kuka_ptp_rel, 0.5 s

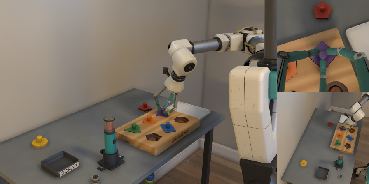R joints 98 64 -93 127 -119 85 26, 522 -259 834, 43 -17 -89, -73 -65 -23, 16, tips 0 -15 200, 13 7 200, -11 7 199. Torso joints 251. Base. Camera -184 850 1425, 57 -74 -36, -80 -61 0

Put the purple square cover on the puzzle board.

PTP_REL {A1 0.18, A2 0.11, A3 0.19, A4 0.19, A5 0.12, A6 0.19, A7 0.00}
GRIP(22.0)
SET_thumb({thumb_x 0.0, thumb_y -11.2, thumb_z 2.2})
SET_index({index_x 12.8, index_y 10.0, index_z 4.4})
SET_middle({middle_x -12.3, middle_y 6.7, middle_z 3.2})
